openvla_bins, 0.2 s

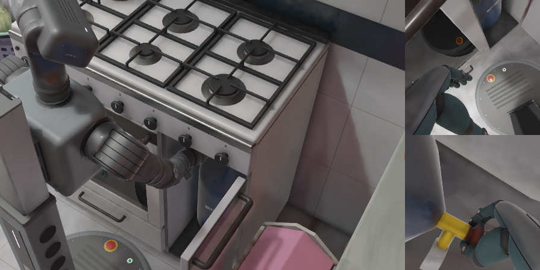R 125 25 1794, 98 9 20, -6 -76 65, 23, tips 22 32 122, 22 65 124, 6 76 126, -10 43 56, -22 42 51. L -322 121 1584, -31 90 31, -51 12 -85, 96, tips 15 12 123, 21 -106 124, 4 -106 125, -13 -107 122, -28 -104 102. Camera 1917, 3 -66 -75

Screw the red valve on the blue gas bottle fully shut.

128 128 128 128 128 128 27 131 110 135 129 137 131 128 145 134 128 128 128 128 128 128 128 128 128 128 128 128 255 128 128 128 128 128 128 128 128 128 128 128 128 128 128 128
